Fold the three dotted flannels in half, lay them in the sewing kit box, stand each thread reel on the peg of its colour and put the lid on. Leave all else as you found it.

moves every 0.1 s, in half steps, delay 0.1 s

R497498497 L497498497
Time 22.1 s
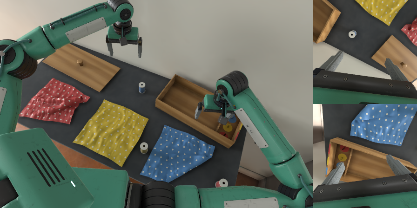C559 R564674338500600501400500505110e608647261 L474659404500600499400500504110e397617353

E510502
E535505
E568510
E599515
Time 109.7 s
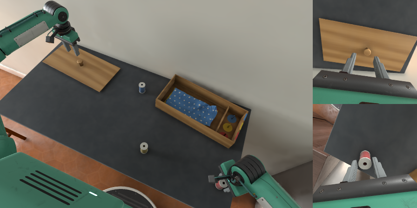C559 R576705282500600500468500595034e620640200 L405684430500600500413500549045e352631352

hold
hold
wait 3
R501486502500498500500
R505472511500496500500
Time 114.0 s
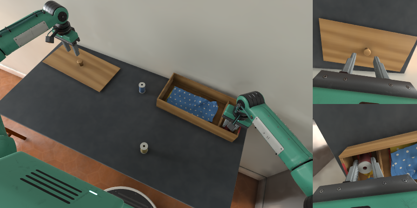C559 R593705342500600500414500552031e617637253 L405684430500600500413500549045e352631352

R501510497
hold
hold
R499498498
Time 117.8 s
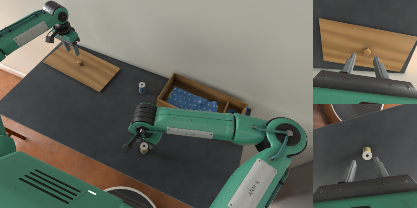C559 R498689316500600500411500546046e588623295 L405684430500600500413500549045e352631352

R498534505
R498550505
R500558504
R500552500
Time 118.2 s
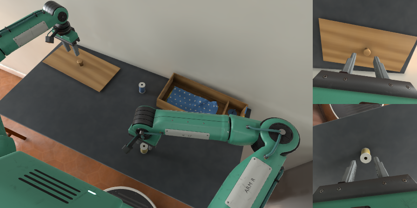C559 R497700318500600500411500546046e587629297 L405684430500600500413500549045e352631352

R499538498500500500487
R499522498
R501508497502500499491
hold
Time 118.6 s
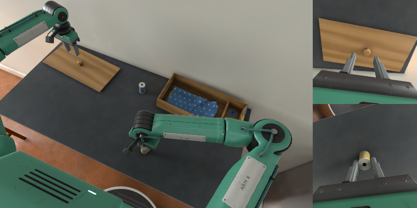C559 R497705318500600500411500546030e586633298 L405684430500600500413500549045e352631352

hold
hold
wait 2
R506488500
R514476503
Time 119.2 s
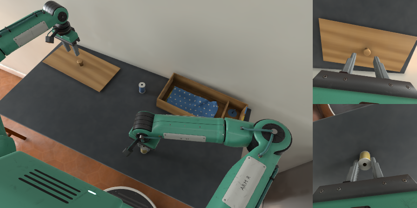C559 R497705318500600500411500546030e587632297 L405684430500600500413500549045e352631352

R538468512e528480473
R566468522e544482456
R588472528e559486439
R598480533e557492435
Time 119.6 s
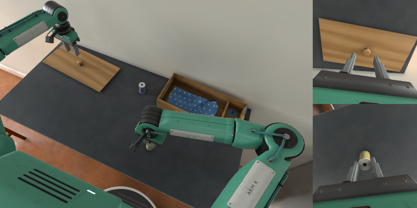C559 R508699322500600500411500546030e596629288 L405684430500600500413500549045e352631352

R602482536
R602484537
R602484537
R603482535
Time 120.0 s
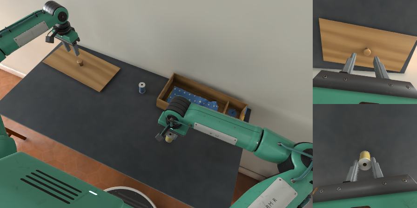C559 R530695330500600500411500546030e606629274 L405684430500600500413500549045e352631352

R603482535
R602484537e521500463
R602484536e516496470
R602482536e514500472
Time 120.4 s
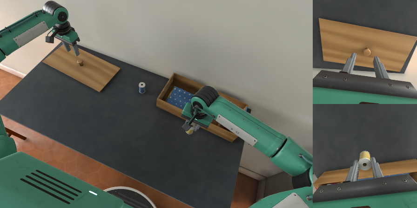C559 R553691339500600500411500546030e611628265 L405684430500600500413500549045e352631352

R602484536e509502481
R603484535500502500500e504498490
R607482538
R602484537
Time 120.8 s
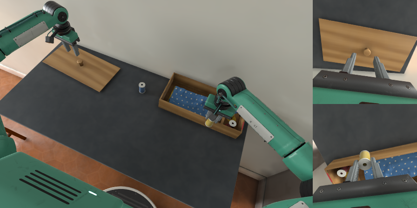C559 R572688346499600499411500546031e613628262 L405684430500600500413500549045e352631352

R602486537
R597486535503500497500
R574486526
R548490517
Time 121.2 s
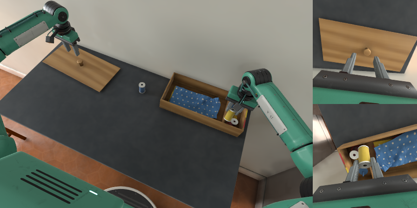C559 R597684354499600499411499546030e613629262 L405684430500600500413500549045e352631352

R522494506
R504498500
hold
hold
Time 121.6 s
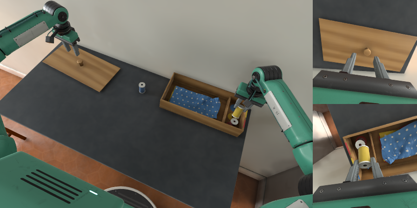C559 R601684356500600500411500546030e612629263 L405684430500600500413500549045e352631352

R502500499507498497500
R503502503515498494500
R507506506522496491500
R508508510528494488500
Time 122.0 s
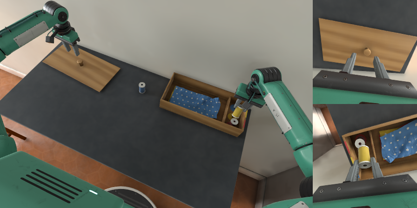C559 R602684357503600507411500545030e614630259 L405684430500600500413500549045e352631352

R508508510531494487500
R508506510533494486500
R510506509531494485500e512506467
R508506510529494486500
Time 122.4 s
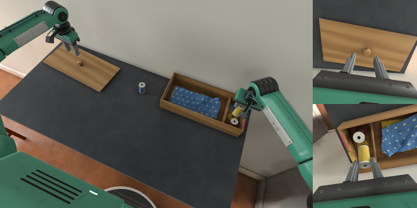C559 R604686360513595530409499541030e617632251 L405684430500600500413500549045e352631352

R506502508526496489500
R503502503518498492500
R502500499
hold
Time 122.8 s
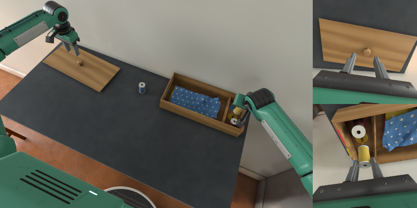C559 R605687361519587545408500538030e619633246 L405684430500600500413500549045e352631352

hold
R500510500
R503522501
R503526501
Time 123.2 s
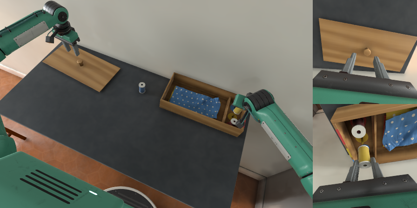C559 R605688362519587545408500538030e619634246 L405684430500600500413500549045e352631352

R502526499
R501526497
R501524497
R499526498
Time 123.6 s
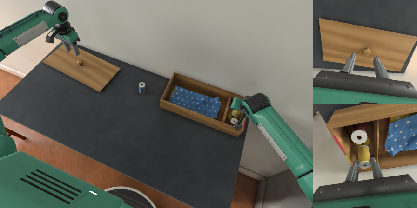C559 R606695362519587545408500538030e619636247 L405684430500600500413500549045e352631352

R499530498
R499528498
R499522498
hold
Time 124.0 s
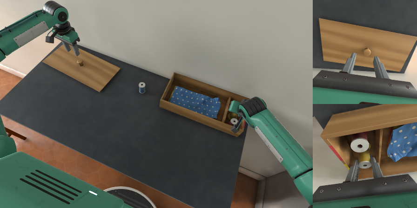C559 R606702362519587545408500538030e619639248 L405684430500600500413500549045e352631352

R501502497
hold
hold
R501500497500500500510
R501500497500498500511
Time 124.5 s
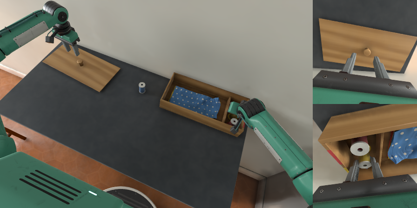C559 R606702362519587545408500538030e619639248 L405684430500600500413500549045e352631352

hold
R499496498
R499488498500502500500
R497476499
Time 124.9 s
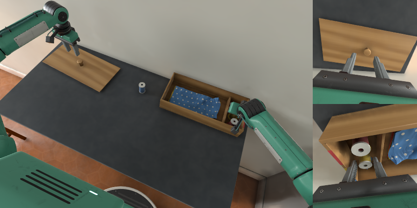C559 R606703362518587545407500537041e619639248 L405684430500600500413500549045e352631352

R495456498
R490440496496500502500e496472510
R472450490485500506500
R450474484476498510500
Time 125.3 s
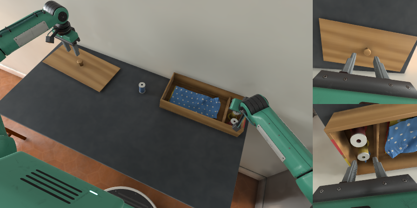C559 R604693361518589543408500538041e618634249 L405684430500600500413500549045e352631352

R436494481470498510500
R431498479466500512500
R428500478465500515500
R430502477465500515500
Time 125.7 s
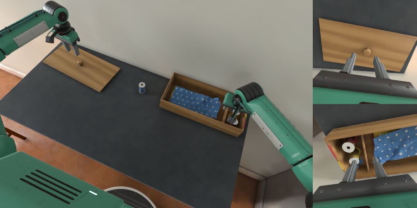C559 R590691358509597521407500538041e614631259 L405684430500600500413500549045e352631352

R439508478470500512500
R454516482478500509500
R474530489487500505500
R491538495
